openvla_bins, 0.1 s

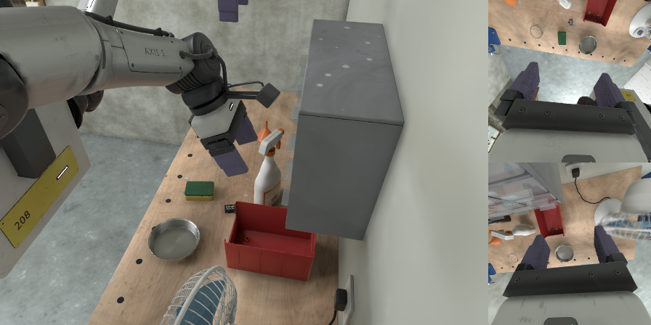R -6 -19 623, 44 73 53, -20 65 -73, 76. L -21 -331 765, 0 75 67, -20 65 -73, 94. Camera 908, 0 -75 -67

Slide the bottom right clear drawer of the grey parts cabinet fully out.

131 136 143 125 136 120 206 128 128 128 128 128 128 255
